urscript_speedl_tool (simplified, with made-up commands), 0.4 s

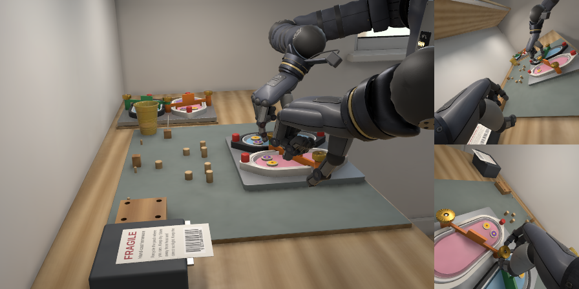R 117 287 875, 0 100 1, -88 0 -47, 18, tips 14 24 124, 16 68 126, 7 44 63, -10 43 56, -22 42 51. L 107 213 515, -23 91 34, 50 41 -76, 22, tips 15 -21 124, 15 -72 125, 6 -43 74, -10 -40 66, -22 -39 59. Base. Camera 360, -1 33 94, 100 3 0

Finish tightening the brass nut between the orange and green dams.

right: speedl(in_tool([0.001, -0.001, 0.002, 0.01, -0.01, -1.69]), a=5)
right: rq_move(205)
right: set_thumb([0.000, 0.000, 0.000])
right: set_index([-0.001, 0.003, 0.000])
right: set_middle([0.000, -0.003, 0.018])
right: set_ring([0.001, -0.004, 0.012])
right: set_little([-0.002, -0.002, 0.010])
left: speedl(in_tool([0.000, 0.000, 0.000, 0.00, 0.00, 0.00]), a=5)
left: rq_move(197)
left: set_thumb([0.000, 0.000, 0.000])
left: set_index([0.000, 0.000, 0.000])
left: set_middle([0.000, 0.000, 0.000])
left: set_ring([0.000, 0.000, 0.000])
left: set_little([0.000, 0.000, 0.000])
set_base([0.000, 0.000, 0.000])
